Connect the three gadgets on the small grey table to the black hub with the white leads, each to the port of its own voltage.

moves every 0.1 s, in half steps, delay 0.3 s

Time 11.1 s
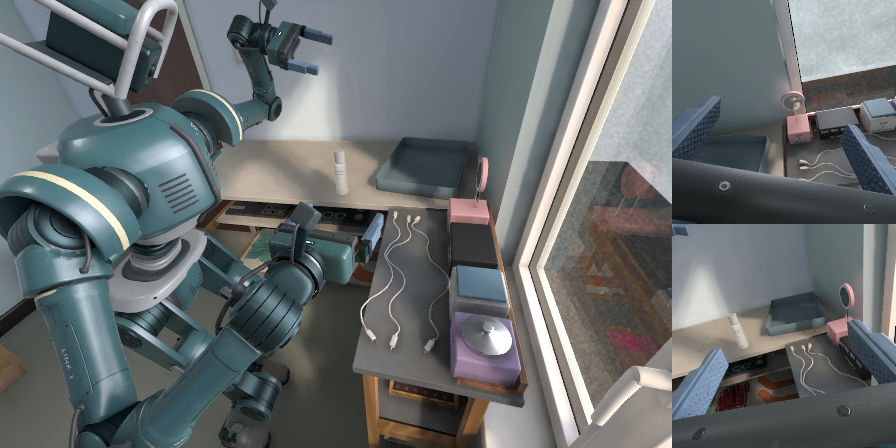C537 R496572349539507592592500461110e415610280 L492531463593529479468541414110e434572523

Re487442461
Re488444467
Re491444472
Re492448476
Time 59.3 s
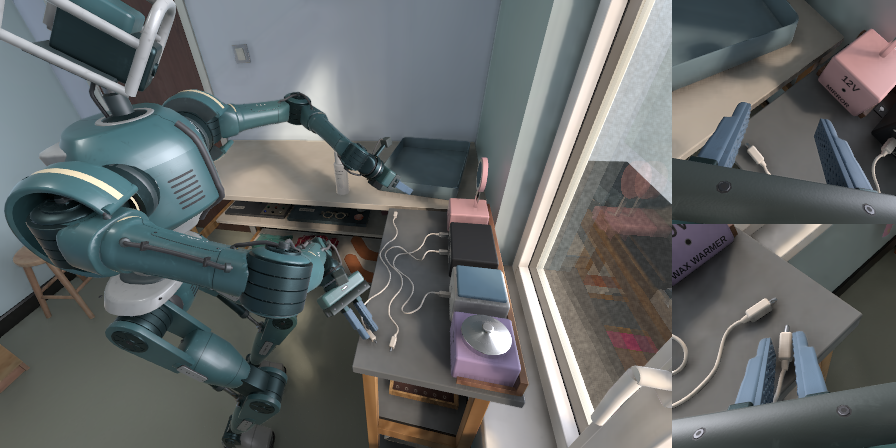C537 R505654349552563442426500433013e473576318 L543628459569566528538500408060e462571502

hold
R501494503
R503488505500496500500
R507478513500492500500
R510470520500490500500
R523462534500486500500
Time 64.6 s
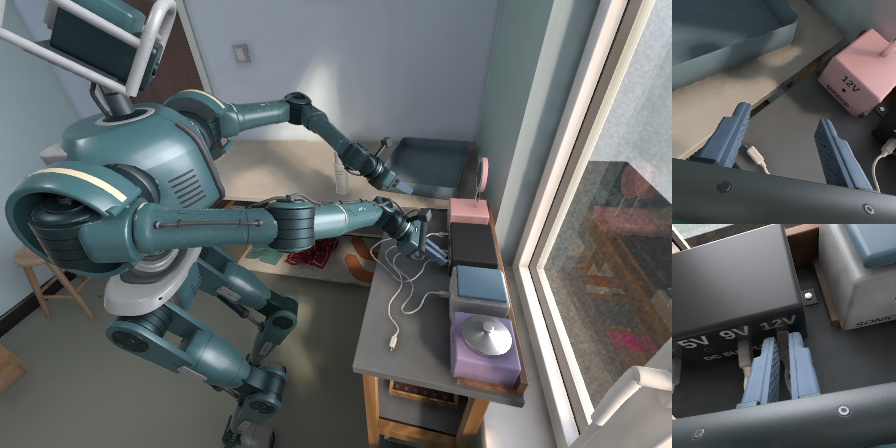C537 R557647396575563480474500404010e472580354 L543628459569567528538500408060e462571502

hold
hold
hold
L500502500500498500500
L498504499500494500500
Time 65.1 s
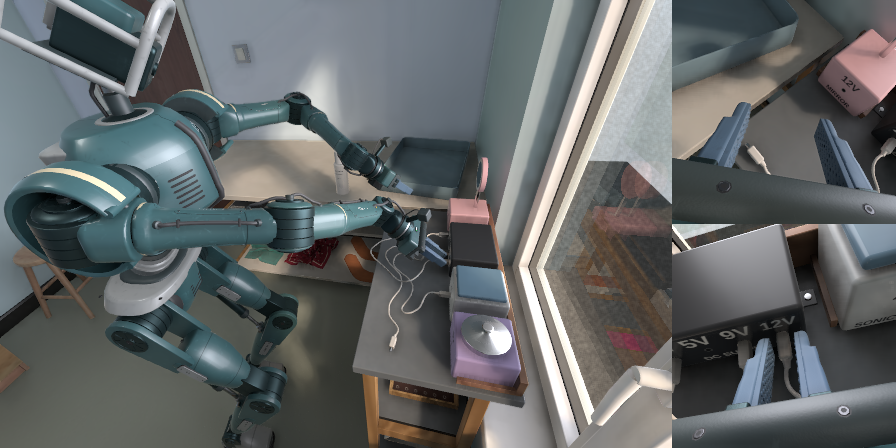C537 R557647396575563480474500403024e472580354 L543628459569566528538500408060e462571502

R499498502 L496510501500488500500
R499494502 L493516502503480499500
R496486499 L491520501503474499500
R491478495500502500500e509474486 L489526501503468499500
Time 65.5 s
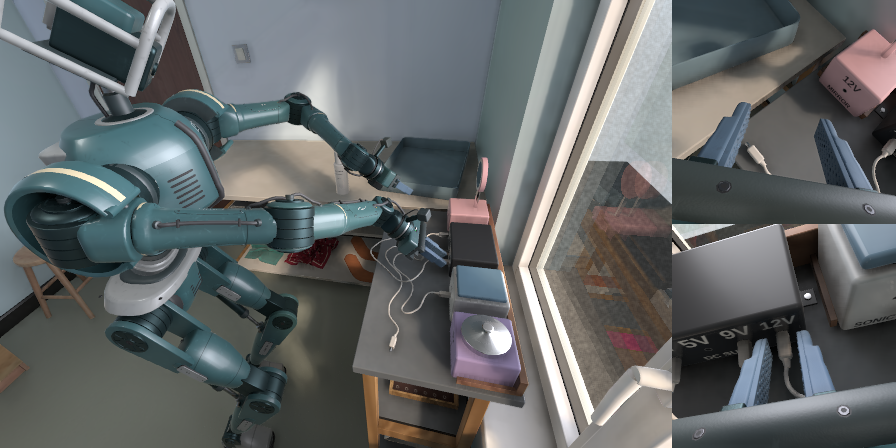C537 R557647396575563480474500404024e472580354 L542629459569566530540500408060e462572502

R481472486500506500535 L489528503501464498500
R470470470500512500500 L487530502501462498500
R459470449499518502500 L487528502503462499500
R448474431501526503500 L485528502502464501500e523516455
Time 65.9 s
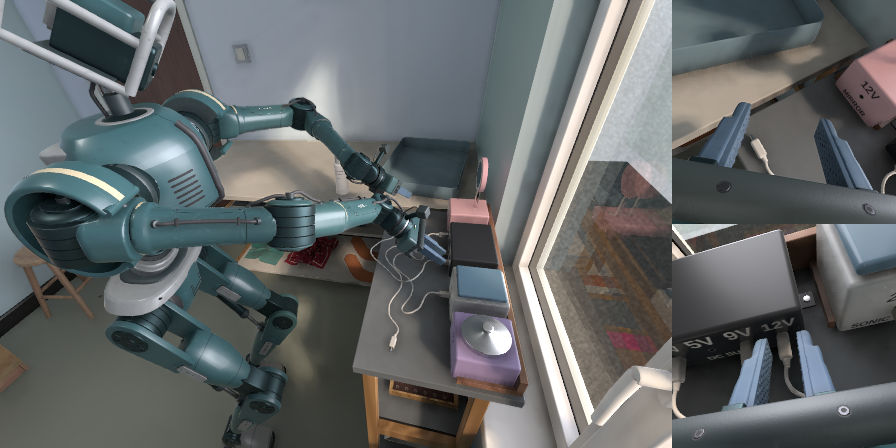C537 R555643395575563479473500404024e474575351 L540634459561565545559500419060e467577494

R440478418501530503500 L485526500502466501500e522504457
R436480411501532503500 L487524500503470499500e522498457
R436480411501534503500 L490518499501476498500e517494466
R436480411501534503500 L494512500500484500500e509498480
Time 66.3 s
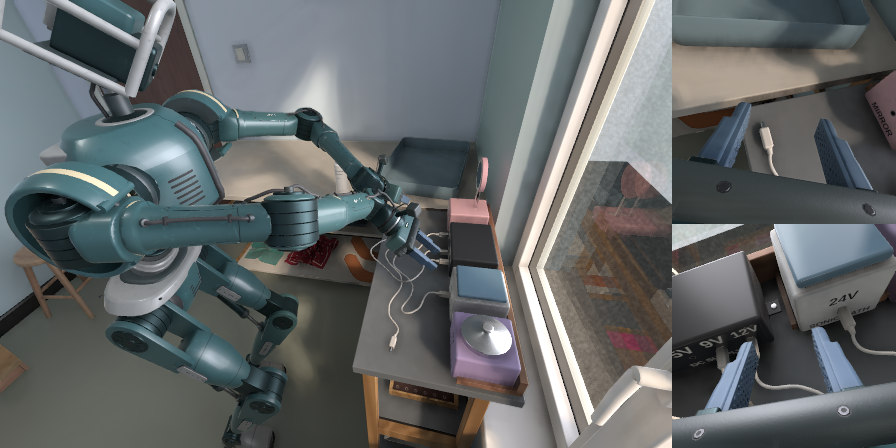C537 R547638386571564470461500408055e476569342 L538639460549564559577500436060e471580487

R434480410501534503500 L496508499500490500500e504500489
R432482409501534504500 Le502498494
R436484417501532504500 L500500500
R444484426499528502500
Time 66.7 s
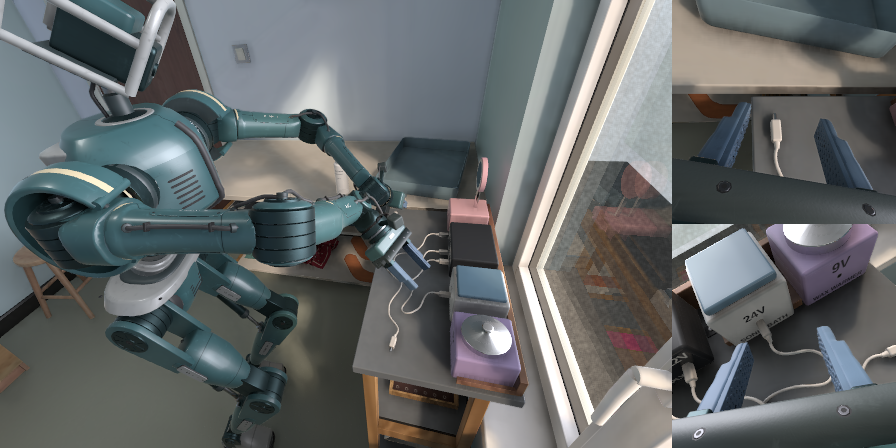C537 R534634367562565456441501419059e476564328 L536643460538563567587500451060e474580480

R457488443499522502500
R470492461499514502500
R484496478499508502500
R494498492500504500500
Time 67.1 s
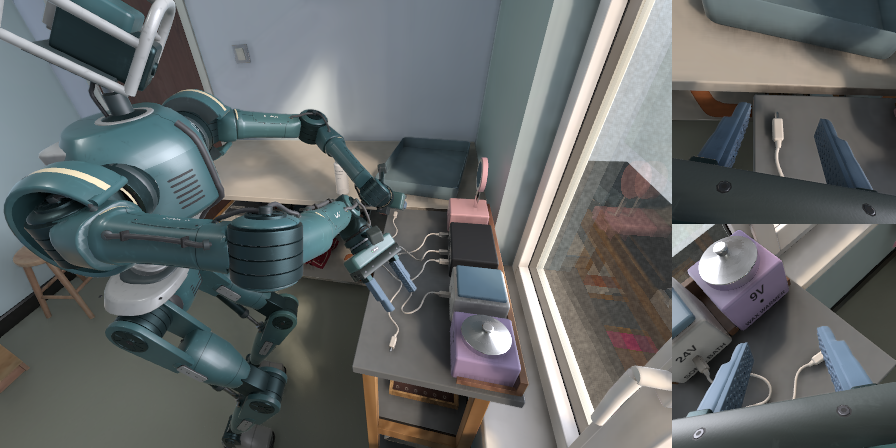C537 R520630349549566444425501434059e473560315 L535644460537563568588500453060e474580479

R499500497500502500500
Re501492504
hold
hold
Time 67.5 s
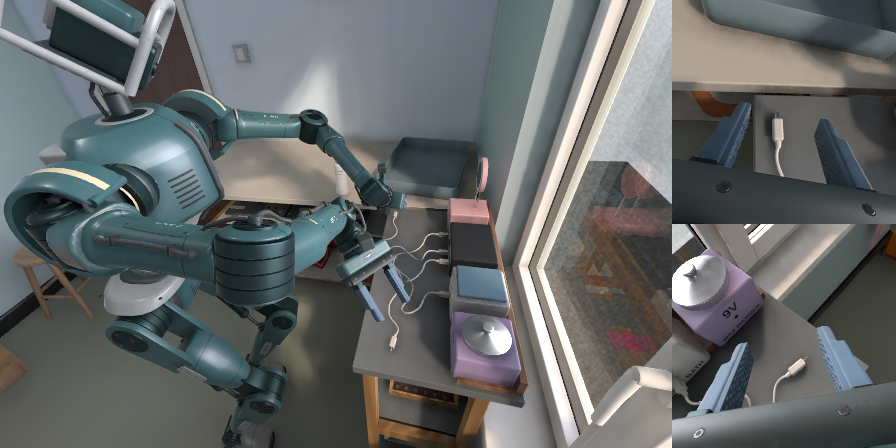C537 R516628343545567441420500440059e472560310 L535644460537563568588500453060e474580479

hold
hold
L501510503500500500464
L505520506
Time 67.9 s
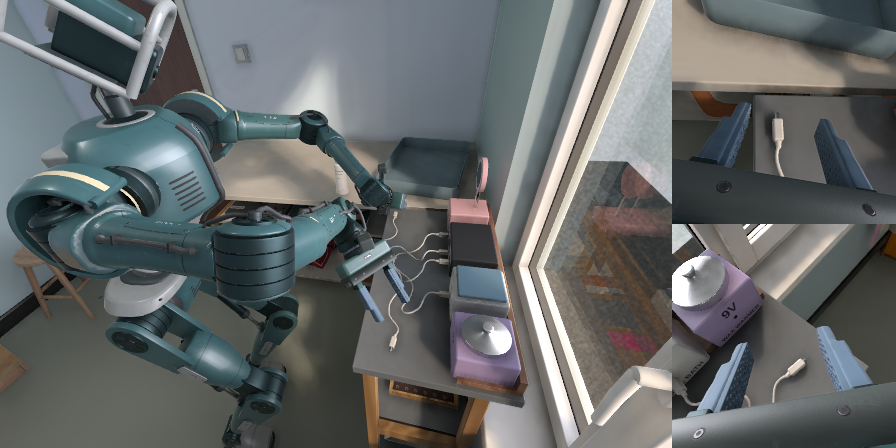C537 R516629343545567440420500440059e472559311 L535644460537563568588500453060e474580479

L506534508
L505544510
L504540508
L503532505
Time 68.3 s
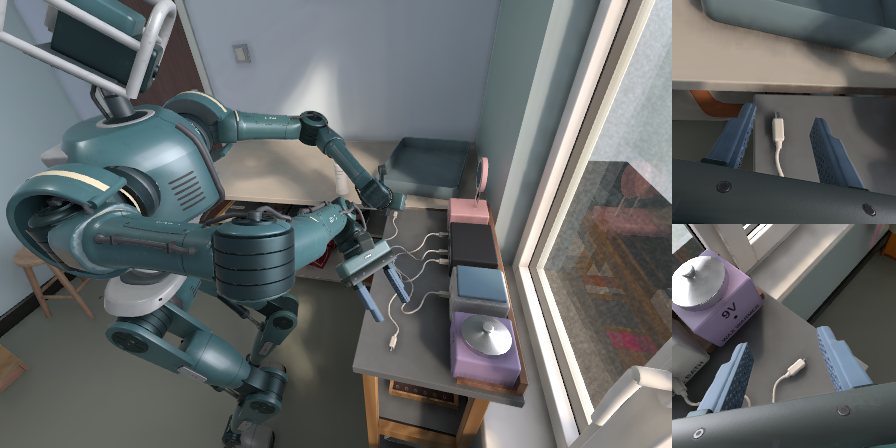C537 R516629343545567440420500440059e472559311 L536646461537563568588500453042e474582479

L502520501
L500512500
hold
L500502500
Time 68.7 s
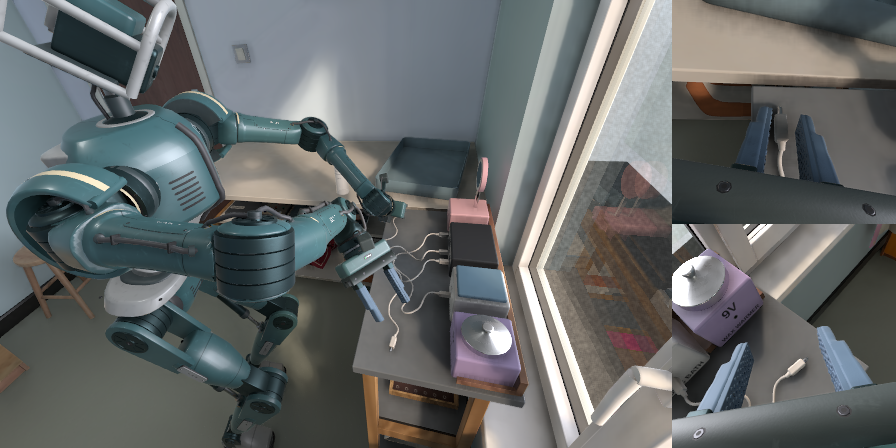C537 R516629343545567440420500440059e472559311 L537654462537563568588500453024e474585477

hold
hold
L500500500500500500476
hold
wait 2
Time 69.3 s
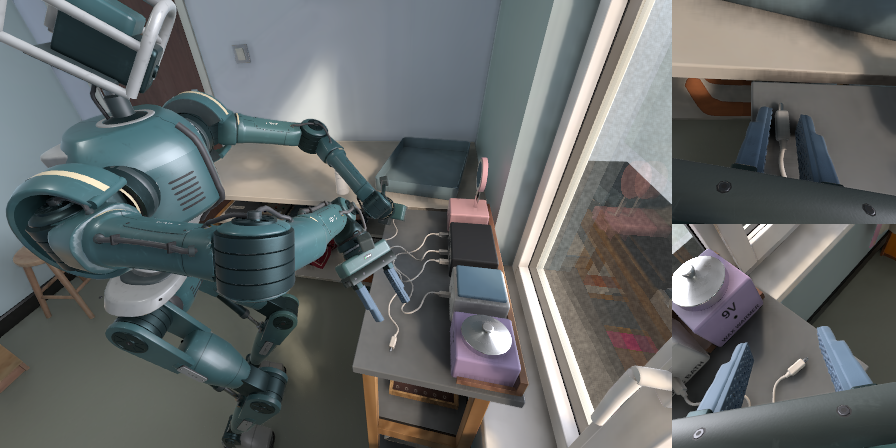C537 R516629343545567440420500440059e472559311 L537655462537563568588500453024e474586477

hold
hold
L500498500500502500500
L500496500500506500500
L500490500500512500500
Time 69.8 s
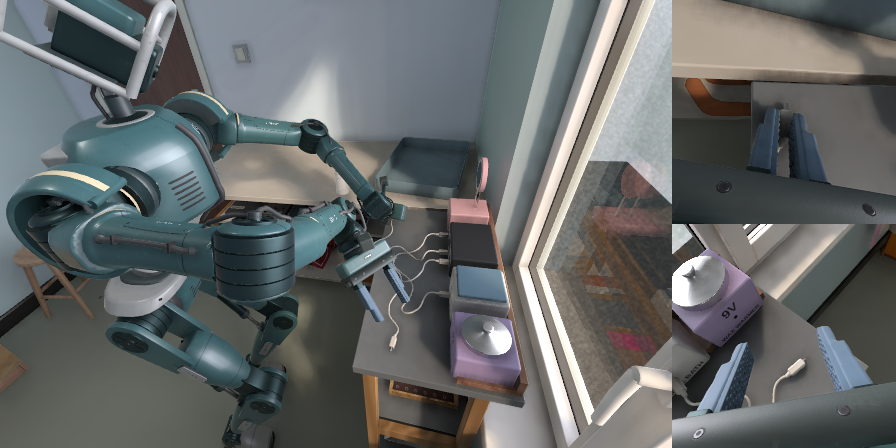C537 R516629343545567440420500440059e472559311 L537655462537563568588500453011e474586477

L500484500500520500500
L501478498500528500500
L503474499500532500500
L506474495500534500500e488468538
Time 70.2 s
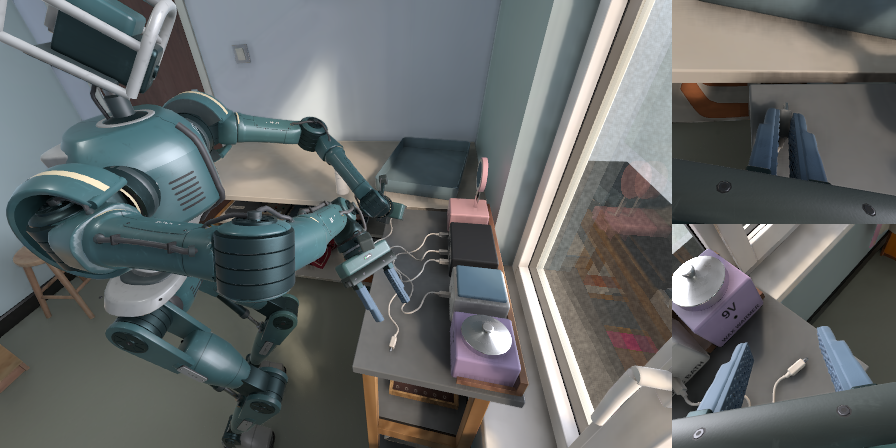C537 R516629343545567440420500440059e472559311 L537654462541563566585500447011e473585479

L511478493500536500500
L520486490500536500500
L529494486500536500500
L537496482500536500500
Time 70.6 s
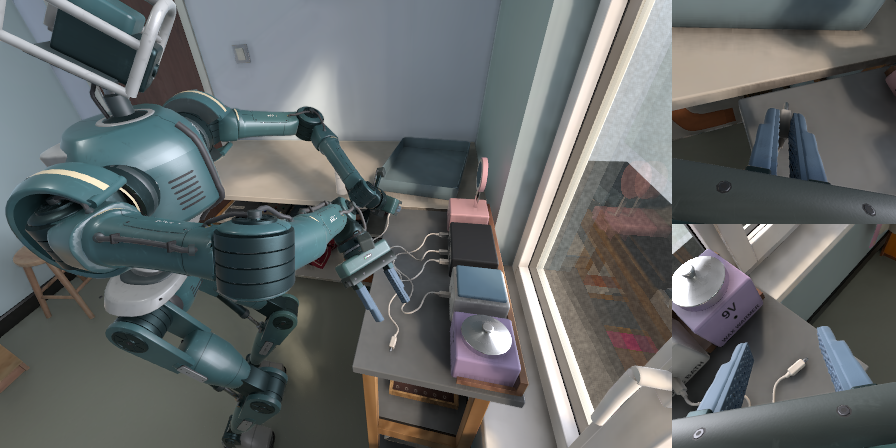C537 R516628343545567440420500440059e472558311 L538648461556563554569500428011e471580487

L540498481498536499500
L539498483499536497500
L537498482501536498500
L538498480500536500500e498484508
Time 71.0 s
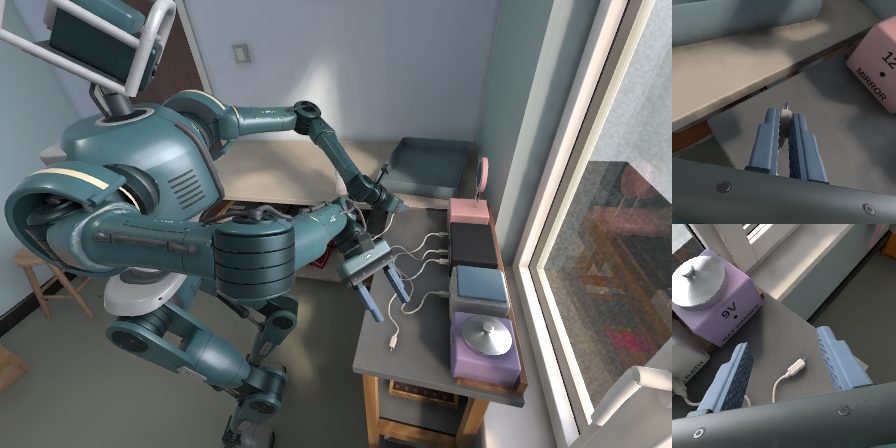C537 R516629343545567440420500440059e472558311 L545647457569563535545500411011e469576492

L538498480498536499500
L537498482498536499500
L534500486500536500500
L532502485500536500500
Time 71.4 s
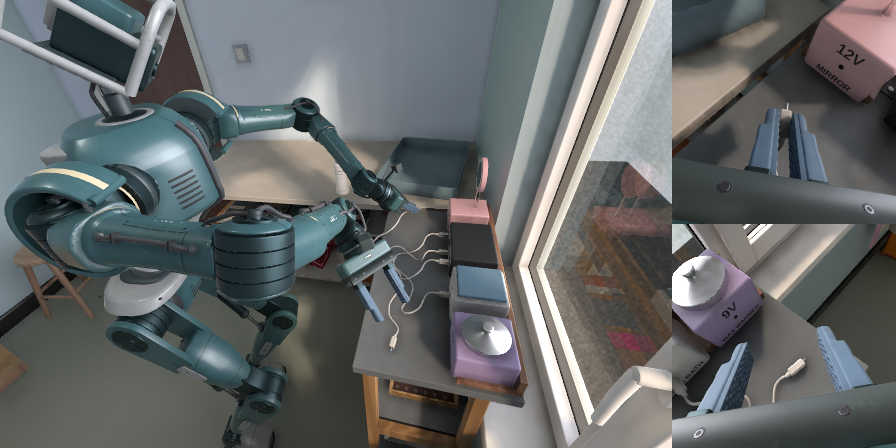C537 R516629343545567440420500440059e472558311 L552647454575563518523500403011e468574493

L528504486500536500500
L523504488498532499500
L519504491498530499500
L514504494500524500500
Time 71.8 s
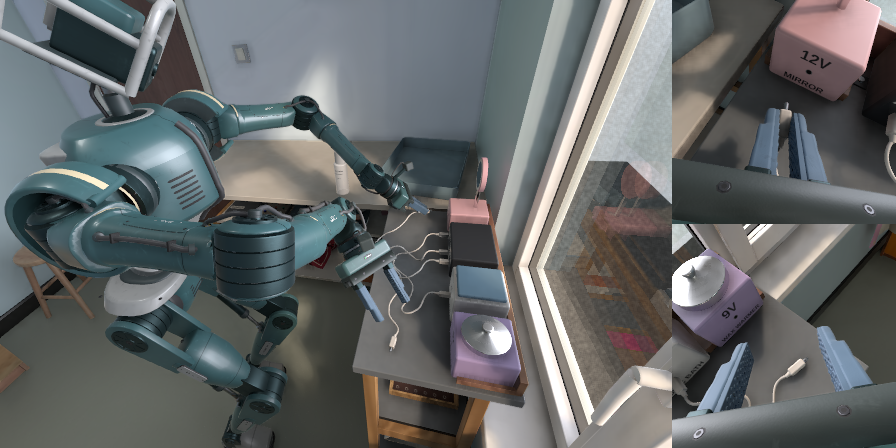C537 R516629343545567440420500440059e472558311 L560647450577563495493500400011e468573494

L510502495501516498500e501506498
L505502497501508498500e497510501
L502502501e497506501
hold
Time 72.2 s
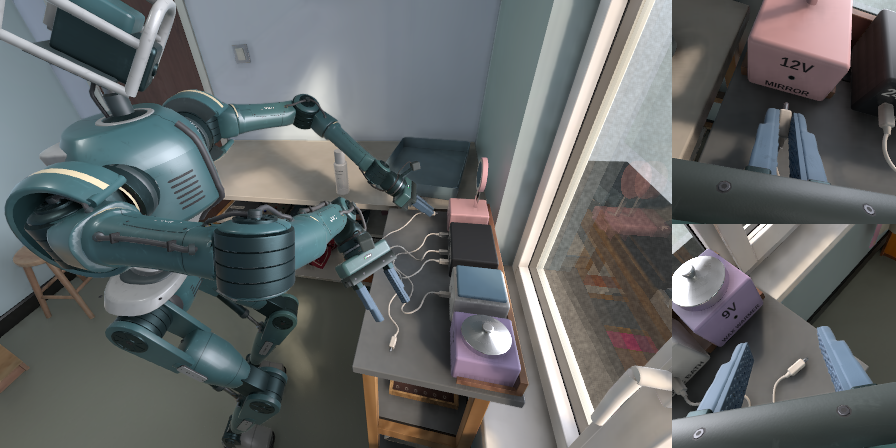C537 R516629343545567440420500440059e472558311 L563648449575563482476500403011e469572493

hold
hold
L504500499
L511500497
L518500497e509504486
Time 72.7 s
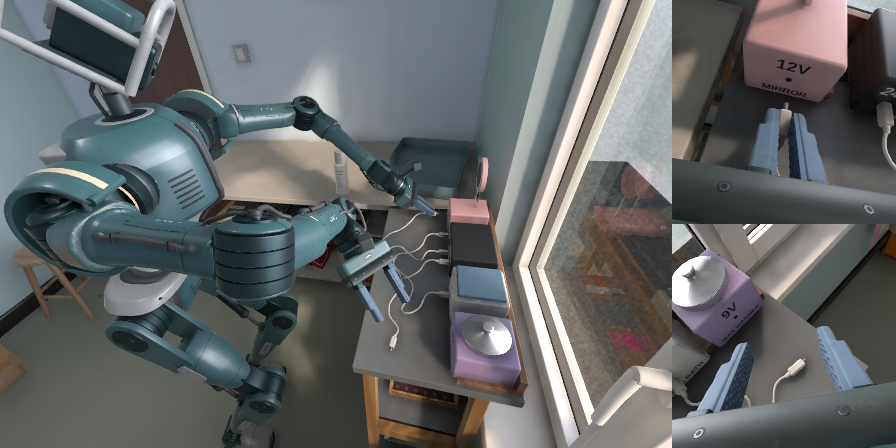C537 R516629343545567440420500440059e472558311 L564648449575563480474500403011e468573494

L520500496e509506484
L520502496e513500479
L518500495e513498479
L516498495e510498482
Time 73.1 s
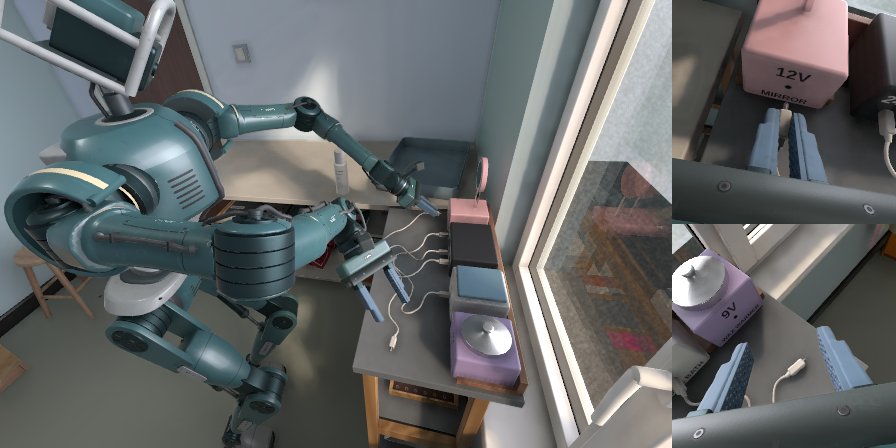C537 R516629343545567440420500440059e472558311 L567648448575563480474500403011e469573492

L514498496e509496484
L513500498e509496484
L513500498e507496485
L511498497500500500500e506500489
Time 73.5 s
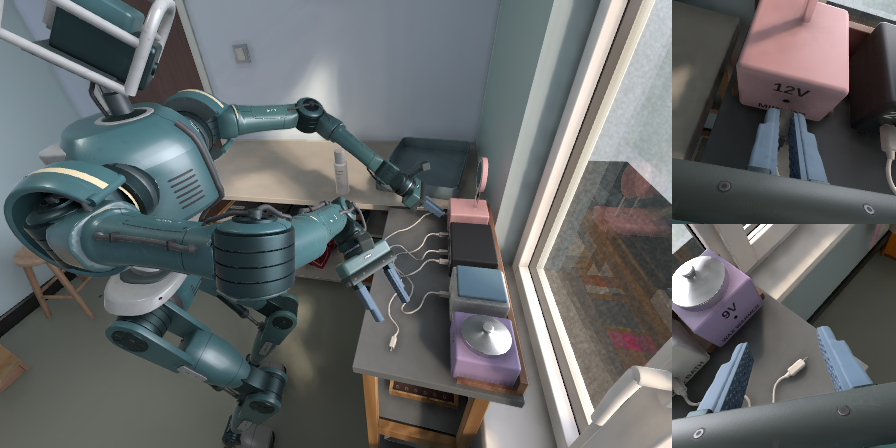C537 R516629343545567440420500440059e472558311 L570648447575563480474500403011e472573488

L511496497
L511496497
hold
hold
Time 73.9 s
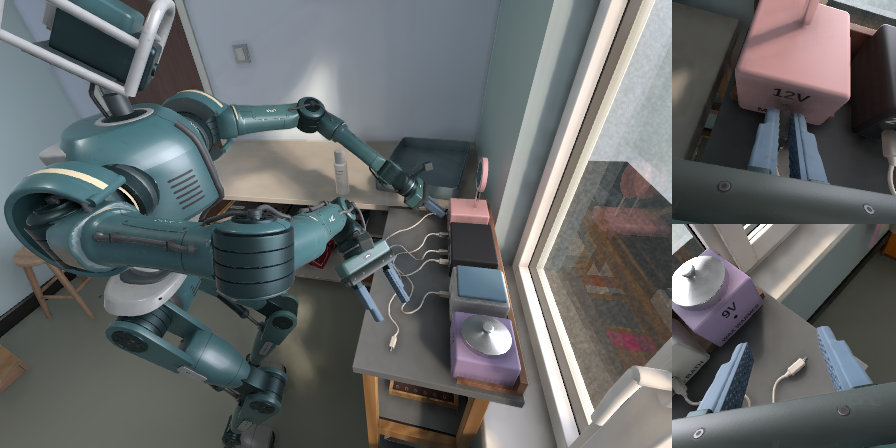C537 R516629343545567440420500440059e472558311 L572648447574564480474500403011e473572485

L516498497
L522496496
L526496496
L529496494
hold
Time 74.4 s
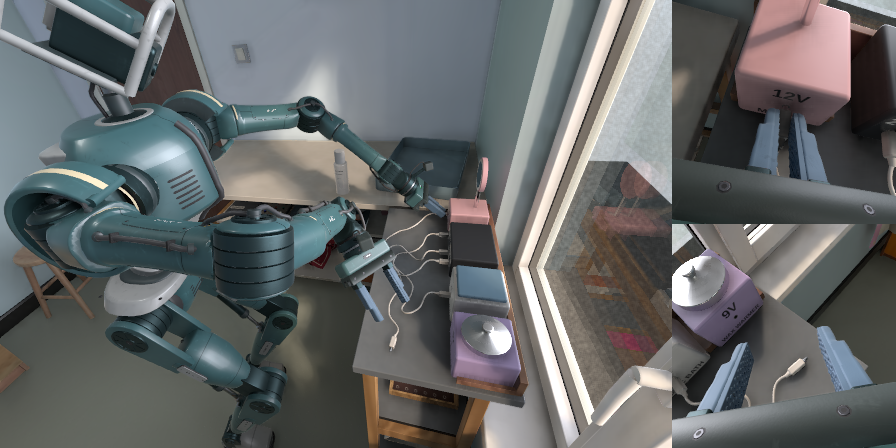C537 R516628343545567440420500440059e472558311 L572648447574564480474500403011e474572484

hold
L522496496
hold
hold
